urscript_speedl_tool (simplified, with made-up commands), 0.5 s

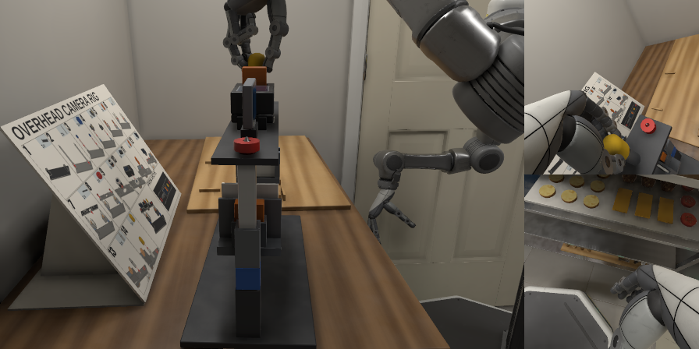R 426 621 1201, 52 78 -35, -81 58 9, 104, tips 9 -10 133, 25 112 135, 7 113 135, -11 113 131. L -8 52 706, 0 100 -2, 85 -1 -53, 21, tips 15 -31 134, 26 -69 136, 7 -69 135, -11 -46 60. Base. Camera 1177, 0 33 94, 100 0 0

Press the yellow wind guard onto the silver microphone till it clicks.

right: speedl(in_tool([0.000, 0.000, 0.000, 0.00, 0.00, 0.00]), a=5)
right: rq_move(0)
right: set_thumb([0.000, 0.000, 0.000])
right: set_index([0.000, 0.000, 0.000])
right: set_middle([0.000, 0.000, 0.000])
right: set_ring([0.000, 0.000, 0.000])
left: speedl(in_tool([0.001, 0.000, 0.023, 0.00, 0.00, 0.00]), a=5)
left: rq_move(238)
left: set_thumb([0.000, 0.000, 0.000])
left: set_index([0.000, 0.000, 0.000])
left: set_middle([0.000, 0.000, 0.000])
left: set_ring([0.000, 0.000, 0.000])
set_base([0.000, 0.000, 0.000])
